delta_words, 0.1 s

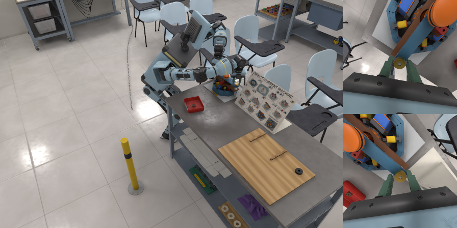R 467 1254 1715, 0 100 -1, 100 0 -6, 37. L 340 1256 1928, 0 100 0, -60 0 -80, 37. Base. Camera 1395, -3 67 74, 100 4 0

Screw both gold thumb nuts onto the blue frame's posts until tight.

R right 0 ccw 26 L up 1 ccw 26 B500500500
